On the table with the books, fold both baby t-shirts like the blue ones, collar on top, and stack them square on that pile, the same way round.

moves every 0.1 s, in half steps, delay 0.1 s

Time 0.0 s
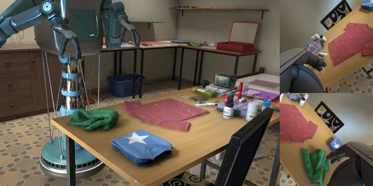C516 R424542550500600500580500441096t515488623i521606624m504606625e336518574 L486535638500600500420500559096t515512623i521394624m504394625e458541699

hold
B503501499
B511502496
B521504492
B532506488
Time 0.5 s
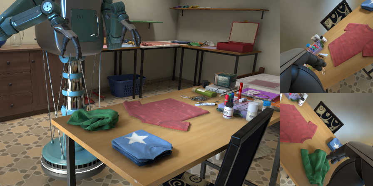C516 R425542549500600500580500440096t515488623i521606624m504606625e337518574 L488535636500600500420500560096t515512623i521394624m504394625e460541698

B542507485
B550509482
B555510479
B560510477
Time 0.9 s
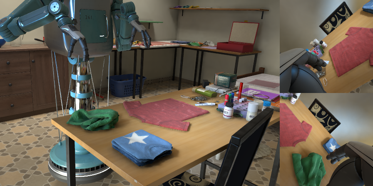C516 R438542537500600500576500435096t515488623i521606624m504606625e352518566 L506535620500600500424500565096t515512623i521394624m504394625e482541683

B563511476
B565511476
B564511476
B562511477
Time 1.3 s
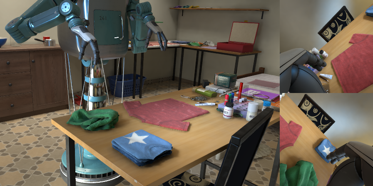C516 R453542520500600500571500430096t515488623i521606624m504606625e369518556 L527536598500600500429500570096t515512623i521394624m504394625e508541663

B557510479
B551509481
B544508483
B536506486
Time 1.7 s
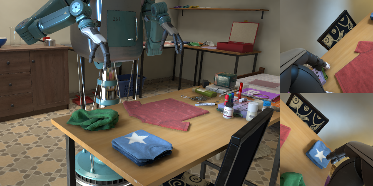C516 R464542506500600500567500426096t515488623i521606624m504606625e383518547 L543536579500600500433500574096t515512623i521394624m504394625e528541645

B526504490
B516503495
hold
hold
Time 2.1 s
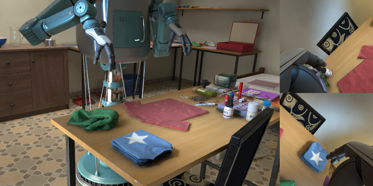C516 R468542501500600500565500424096t515488623i521606624m504606625e388518543 L548536572500600500435500576096t515512623i521394624m504394625e534541639

hold
hold
hold
hold
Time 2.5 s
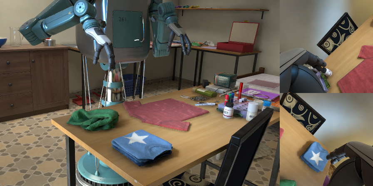C516 R468542501500600500565500424096t515488623i521606624m504606625e387518544 L548535573500600500435500576096t515512623i521394624m504394625e534541639

hold
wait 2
R500502500 L500502500
R500512500e499508497 L500512500e502512501
R500528500e497520496 L500528500e497528496
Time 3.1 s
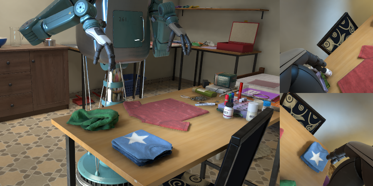C516 R468543501500600500566500424096t515488623i521606624m504606625e387519544 L548536573500600500435500576096t515512623i521394624m504394625e534542639

R500544500e496534496 L500544500e488544496
R501554498e496540498 L501552498e480552499
R500552500e496540498 L500554500e480552499
R500548500e497540496 L500548500e482550496
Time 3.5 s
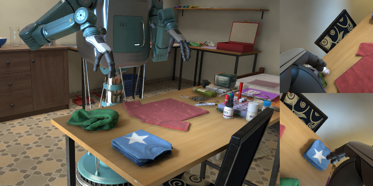C516 R468553501500600500565500424096t515488623i521606624m504606625e386526543 L548546573500600500435500576096t515512623i521394624m504394625e531552639

R500544500e497540496 L500544500e484548492
R500540500e498538495 L500540500e487546491
R500530500e497532492 L500530500e493542483
Re497518492 Le496524485
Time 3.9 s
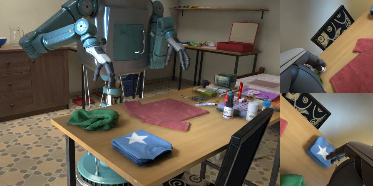C516 R468561501500600500566500425096t515488623i521606624m504606625e386534542 L548555573500600500435500576096t515512623i521394624m504394625e528562637

hold
hold
R499500502
hold
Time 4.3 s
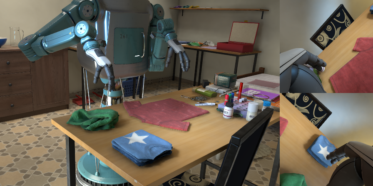C516 R468562501500600500565500424096t515488623i521606624m504606625e385535542 L548555573500600500435500576096t515512623i521394624m504394625e528563636

R500502500
R502502501t500501500i500499500m500499500 L502502501t500499500i500501500m500501500
R508502502 L504504500e512500504
R521502502500498500500t500503501i500497501m500496500 L513508497t500501500i500503501e524500505
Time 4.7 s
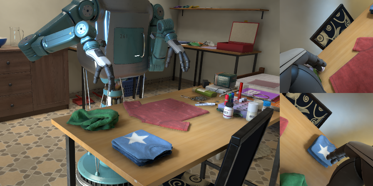C516 R468562501500600500566500424096t515489623i521605624m504606625e386535541 L548556573500600500435500576096t515511623i521395624m504394625e529563637

R534502504500496500500 L521512493t500498501m500503500e538500510
R547504505500494500500t500506501i500494501m500496500 L530516490t500493501i500506501m500505500e538498512
R559504507500494500500m500495500 L534520490m500505500
R568506507500492500500t500505500i500495500m500495500 L539522488t500489501i500505500m500505500e524500514
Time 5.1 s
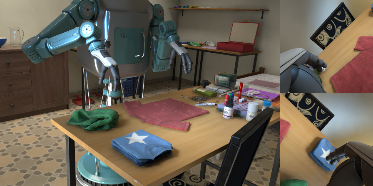C516 R474563502500600500567500426095t515492624i521601626m504602625e391537538 L552558571500600500435500576096t515510624i521399626m504397625e534563638

R576506509500490500500t500504500i500496500m500495500 L543526486t500497500i500504499m500505500e537498516
R581508507500490500500t500508500i500492500m500492500 L547528486t500494500i500508500m500509500e550494521
R585508509501490498500t500505500i500496500m500495500 L548530484t500495499i500505500m500510500e560490523
R587510510501490498500t500508500i500493500m500492500 L548532484t500494498i500506500m500512500e562486524
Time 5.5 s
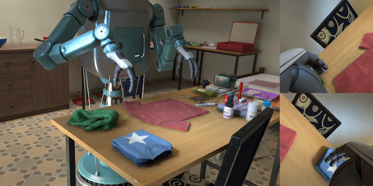C516 R490564504499600500572500431081t515499625i521594626m504595625e406543534 L561563569500600500435500576080t516500626i521406625m504404625e542562642

R587510510500490500500t500504500i500496500m500495500 L547532483500498500500t500492499i500505500m500505500e555484521
R583510508500490500500t500508500i500492500m500491500 L545532482t500490500i500509500m500505500e541486516
R580510506499492497500t500504500i500496500m500495500 L540532482t500495500i500505500m500505500e524492510
R573512505499492497500t500504500i500496500m500495500 L533532483t500495500i500505500
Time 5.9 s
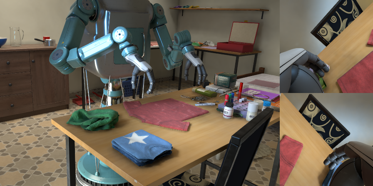C516 R508566506499600500577501436066t515506625i521587626m504587625e424546532 L571570565500600501434499575062t515491624i521414625m504414625e553559645

R567512504500492500500t500504500i500496500m500495500 L529530483t500501500i500501500m500501500
R561516504500492500500 L523528485t500494500i500505500m500501500
R556520504498492499500t500504500i500497500 L519528485t500499500i500502500m500502500
R552526504499494497500t500504500i500497500m500498500 L514530485t500495500i500503500
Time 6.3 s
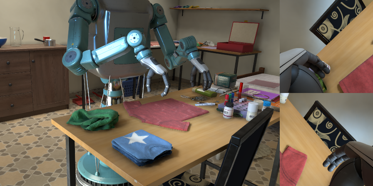C516 R523569507499600500580501441055t515512625i521581626m504580625e436547532 L577576561500600501434499575054t516488624i521419625m504418625e555558646

R553532502501494498500t500501500i500499500m500499500 L514532485t500488499i500508499m500506499
R554540500500494500500t500503500i500497500m500499500 L514534485t499500500i501500500m500501500
R555546501500492500500t499500500i500500499m500501500 L514536485i500498500
R553550502498492499500t499500500 L513536487
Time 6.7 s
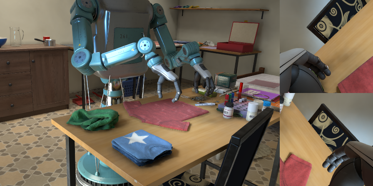C516 R535577507499600500583501445049t515515625i521578626m504579625e448547534 L581584558500600501434499575043t515481624i521424625m504422625e554558645

R550552503498494499500t500499500i500501500 L513534487t500503500
R547550501501494498500 L513532488
R543548499501494498500 L511530487e506496496
R538544501498494499500 L510528489e513494500
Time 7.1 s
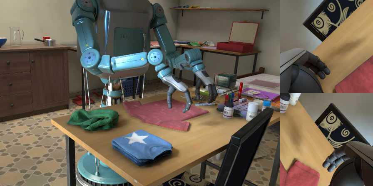C516 R546588507500600501586501449050t515514625i521579625m504580625e456547537 L583591555500600501434499575049t515485624i521421625m504421625e555558643

R531538500498496499500 L508524493e515492501
R525530499 L505518494e511494501
R515522501500498500500 L503512495
R509514500 L504508497
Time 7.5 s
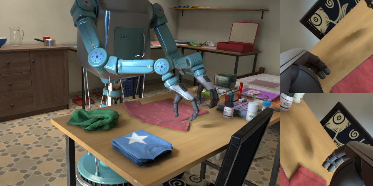C516 R552595507500600500587500451050t515514625i521579625m504580625e462545539 L585596553500600501434500575049t515485624i521421625m504421625e557556643

R504504500
hold
hold
hold
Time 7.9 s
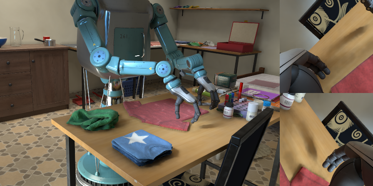C516 R553596507500600500588500452050t515514625i521579625m504580625e462545540 L585596553500600500434500575049t515485624i521421625m504421625e557556643

R500506500 L500504500
R500510500 L500510500
R500516500 L500518500
R500522500 L502522501
R500524500 L502524501
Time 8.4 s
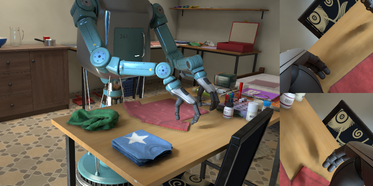C516 R553598507500600500588500452050t515514625i521579625m504580625e463545540 L585598553500600501434500575049t515485624i521421625m504421625e556557643

R500524500 L502524501
R500518500 L500518500
R500514500 L500512500
R500508500 L500506500
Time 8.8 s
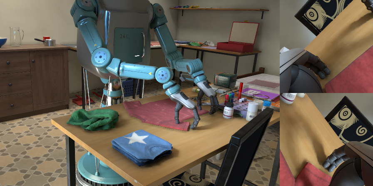C516 R553603507500600500588500452050t515514625i521579625m504580625e464546541 L586603553500600500434500575049t515485624i521421625m504421625e556557643

hold
L500506500
hold
Rt501501500
R498508499 L499508502t501500501
R498512499 L499512502
L499514502t502501501
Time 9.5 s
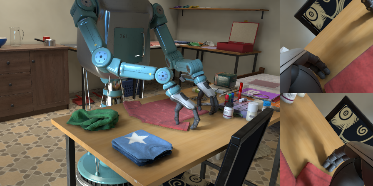C516 R553603507500600500588500452051t515514624i521579625m504580625e464546541 L586603553500600500434500575049t514486624i521421625m504421625e556557643

R498514499
hold
hold
R497508501t501503500i500498500m500497500 L501510503t502498500i500502500m500502500
R497504501t501505500i500497500m500499500 L501506503t502495499i500503500
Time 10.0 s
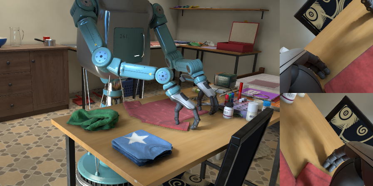C516 R553603507499600500588501452050t515514624i521579625m504579625e464546541 L586603553500600501434499575049t514485625i521421625m504421625e556557643

Rt501514498i500491499m500495499 Lt501498500i500502500
Rt502525495i500484497m500492498 Lt501495500i500503500m500502500
Rt502527494i500483496m500490498 Lt501484498i500509499m500505499
Rt501514497i500490498 Lt502475494i500515497m500508498
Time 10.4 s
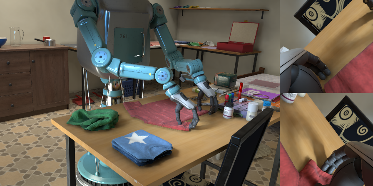C516 R553603508499600500588501452024t516531622i521566624m504573624e464546541 L586603553500600501434499575045t515484624i521424625m504423625e556557643

Rt500499502i500499501m500496501 Lt501500500i500499500m500501500
Rt499489504i500505502m500499501 Lt500510502
Ri500504502 Lt499517503i500491502
Rm500499501 L499504502t500513502i500496501
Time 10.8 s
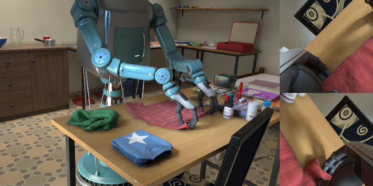C516 R553603507500600500588500452018t516533623i521564624m504568624e464546541 L586603553500600500434500575036t515477624i521426625m504426625e556557643

Rt499495501i500501501 Lt500504501i500501500m500502500
Rt499494502i500503501m500502501 Lm500502500
Rt499491501i500506500m500505500 Li500503500
Rt500491501i500507500m500505500
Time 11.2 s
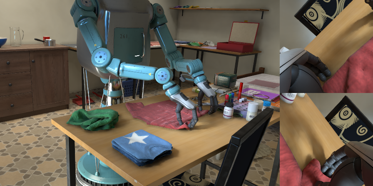C516 R553603507500600500588500452025t515529624i521567625m504569625e464546541 L586603553500600500434500575038t515481625i521427625m504427625e556557643

Rt500491501 Lt501500500i500501500
Rt500492501
Lt501499500
Rt500494500
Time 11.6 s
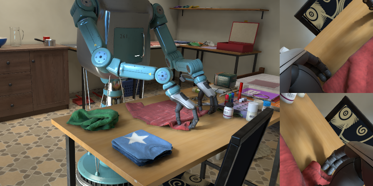C516 R553603507500600500588500452036t515521624i521572625m504572625e464546541 L586603553500600500434500575037t515480625i521428625m504428625e556557643

Rt500501500m500499500 Lt500498500
Rt501509499i500496499m500498499 Lt501493499i500504500m500501500
Rt501516498i500492499m500495499 Lt500497500i500502500
Rt500501500i500499500m500499500 Lt501495499i500503500m500501500
Rt500501500i500500501m500499500 Lt501490498i500505498m500503499
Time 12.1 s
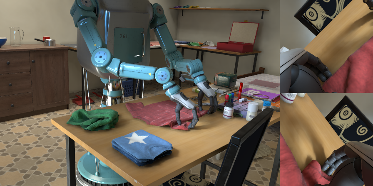C516 R553603508499600500588501452027t515527624i521569624m504570625e464546541 L586603553500600501434499575033t515478624i521430625m504428625e556557643

Rt500505499i500496500m500497500 Lt501487497i500507498m500504499
Rt501510498i500492498m500495499 Lt502482496i500510498m500506499
Rt501510498m500495499 Lt502484496i500510498m500506499
Rt500504499i500497499 Lt501490497m500505499
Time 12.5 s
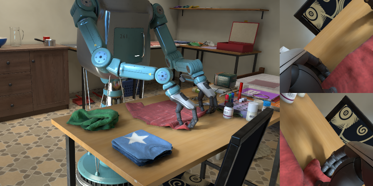C516 R553603507500600500588500452014t516535622i521563624m504566624e464546541 L586604553500600501434500575011t516463621i521439623m504433624e555557643

Rt500498501i500501501m500499500 Lt500498500i500503500m500504500
Rt500498501i500500501 Lt499502502i500500501
Rm500499501 Lt499504502m500501501
Rt500504499i500496499m500497500 Lt499501501i500501500m500501500
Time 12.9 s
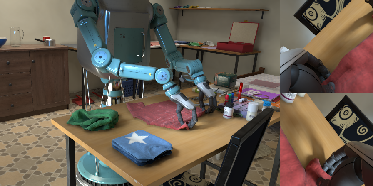C516 R553603507500600500588500452011t516537622i521562624m504564624e464546541 L586604553500600500434500575005t516460621i521442623m504438624e555557643

Rt500506499i500495499m500496500 Lt500502501m500501500
Rt501513496i500491497m500494498 Lt500498500i500503500m500503500
Rt501513495i499491497m500494498 Lt500496499i500504499
Rt502516493i499488496m500493498 Lt501489496i499508497m500505499
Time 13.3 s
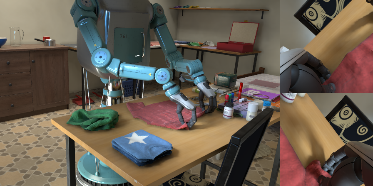C516 R553604507500600500588500452001t516542621i521558623m504559623e464546541 L586604553500600500434500575002t516460622i521444624m504440624e555557643

Lt501485494i499510496m500506498
Rt502518492i500486495m500495498 Lt502481491i499514494m500507497
Rt503519491i500485494m500494498 Lt503479491i500515494
Rt503520491i499484494 Lm500505498
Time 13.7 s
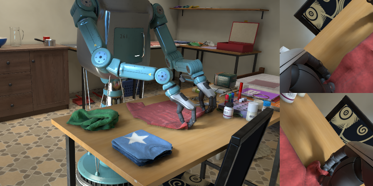C516 R553604507500600500588500452000t516543621i522557624m504555623e464546541 L586604553500600500434500575000t516458621i521444624m504445623e555557643

Rm501494498 Lt503479490i499516493m500505498
Rt503521490i498483493m501494498 Lt503479490i497517493m500506498
Li497518493
Ri499482492m500493497 Lt503479490
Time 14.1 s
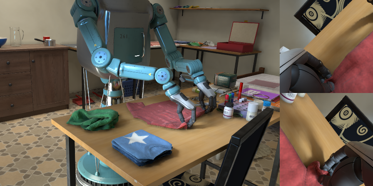C516 R553603507500600500588500452000t516543621i521557624m505554623e464546541 L586603553500600500434500575000t515457622i520444624m504447623e555557643

Rt503522489 Lt504478489i500519492m501505498
Lt504477489m501506498
hold
Lt503477489i494516493
Lm500507497
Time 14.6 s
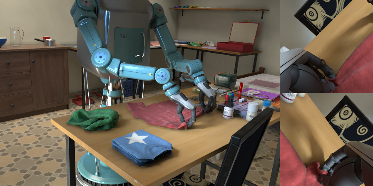C516 R553603507500600500588500452000t516543621i522557624m504554623e464546541 L586603553500600500434500575000t516456622i528448624m504446624e556557643

Lt503477489i492514494
Lm500508497
Li492514493m501508496
R499496502 L499500502500500500500t504477488i494517492
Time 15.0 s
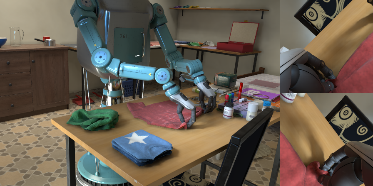C516 R553603507500600500588500452000t516543621i522557624m504554623e464546541 L585603553500600500434500575000t514456622i524447625m504446624e555557643

R496490504499502497500 L499496502498500499500
R492480507498504495500 L498490504496500498500
R489472513496506494500 L497486505496500496500m500509496
R487468516496508494500 L496482507496500496500
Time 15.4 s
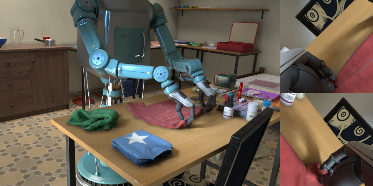C516 R551600509503600499586497450000t516543621i522557624m504554623e459548542 L585602554501600498434502575000t514456622i526448625m504446625e555558645

R485468517496510496500 L496482509496500496500t504476488
R485468517496510494500 L494482508494500495500
R484470519496510494500 L494484508494500495500
R481476520496510494500 L494486508494500495500
